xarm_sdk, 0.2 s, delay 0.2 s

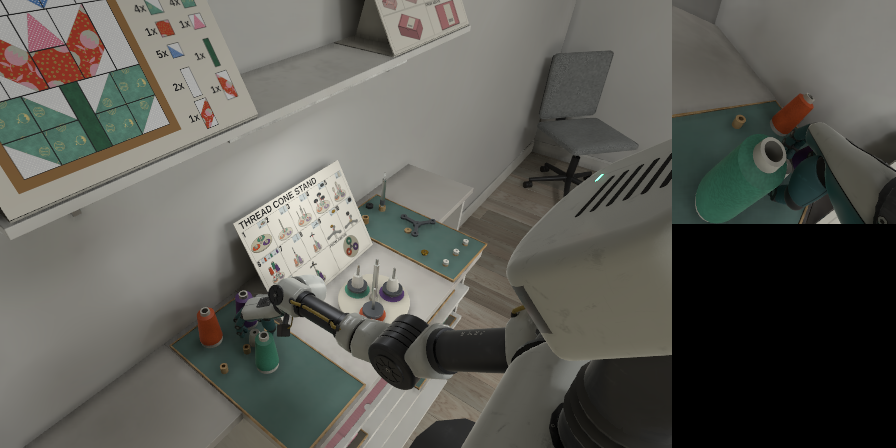R 650 -201 36, 16 7 -98, 88 43 17, 44, tips 15 18 125, 23 77 126, 7 76 126, -10 40 66, -22 39 60. Base. Camera 42 238 941, 50 -62 -61, -78 -63 1
arm.set_servo_cartesian([649.8, -201.0, 36.4, 170.1, 0.4, 116.1])
arm.set_gripper_position(386)
arm.move_thumb(15.0, 17.8, 124.8)
arm.move_index(23.5, 76.6, 125.6)
arm.move_middle(6.8, 76.3, 125.6)
arm.move_ring(-9.9, 40.2, 65.6)
arm.move_little(-21.5, 39.1, 59.5)
base.move(0.0, 0.0, 0.0)

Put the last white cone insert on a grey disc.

arm.set_servo_cartesian([649.8, -201.6, 32.3, 169.9, 0.5, 116.1])
arm.set_gripper_position(364)
arm.move_thumb(15.0, 21.2, 124.8)
arm.move_index(23.5, 73.6, 125.6)
arm.move_middle(6.8, 73.3, 125.5)
arm.move_ring(-10.0, 40.8, 64.8)
arm.move_little(-21.3, 39.1, 59.6)
base.move(0.0, -0.1, 0.0)
